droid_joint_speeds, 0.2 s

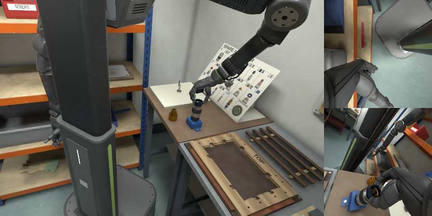R joints 60 81 -117 109 119 -39 -111, 231 -316 932, -1 0 -100, -29 96 1, 30, tips 12 17 105, 20 59 106, 6 59 105, -9 36 47, -18 35 43. L joints -25 9 -8 32 10 -25 10, -111 272 625, -81 -5 -58, -56 -18 81, 81, tips 13 10 103, 18 -89 104, 3 -90 105, -11 -90 102, -24 -88 86. Torso joints 927. Base. Camera -521 -512 1375, 75 37 -55, 49 -87 9

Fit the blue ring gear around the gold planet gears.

[-0.03, -0.03, 0.00, -0.04, 0.03, 0.03, -0.04, 0.82, 0.000, 0.000, 0.000, 0.000, 0.000, 0.000, 0.000, 0.000, 0.000, 0.000, 0.000, 0.000, 0.000, 0.000, 0.000, 0.00, 0.00, 0.00, 0.00, 0.00, 0.00, 0.00, 0.00, 0.000, 0.000, 0.000, 0.000, 0.000, 0.000, 0.000, 0.000, 0.000, 0.000, 0.000, 0.000, 0.000, 0.000, 0.000, 0.000, 0.000, 0.000, 0.00]
